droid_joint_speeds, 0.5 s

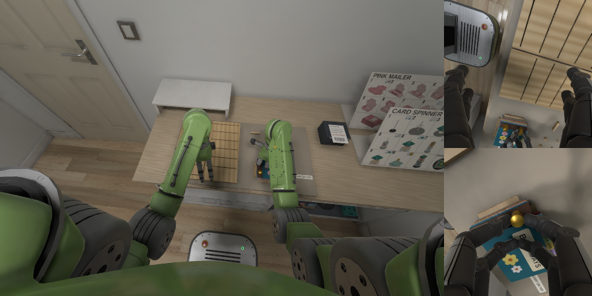R joints -6 6 15 87 129 136 159, 492 -157 65, 1 0 -100, 92 -40 1, 13, tips 18 -15 147, 18 14 147, -18 7 144, -18 -6 144. L joints -15 -35 80 67 57 -144 -93, 415 111 167, 0 0 -100, 97 26 0, 126, tips 18 74 147, 18 -75 147, -18 -74 147, -18 74 147. Torso joints 768. Base. Camera 100 7 819, 51 5 -86, 10 -99 0

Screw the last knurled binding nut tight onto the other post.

[0.01, 0.01, 0.09, -0.14, 0.05, -0.06, -1.09, 0.85, 0.000, -0.020, 0.005, 0.000, 0.025, 0.007, 0.000, 0.012, 0.002, 0.000, -0.012, 0.002, 0.00, 0.00, 0.00, 0.00, 0.00, 0.00, 0.00, 0.00, 0.000, 0.000, 0.000, 0.000, 0.000, 0.000, 0.000, 0.000, 0.000, 0.000, 0.000, 0.000, 0.000, 0.000, 0.000, 0.000]
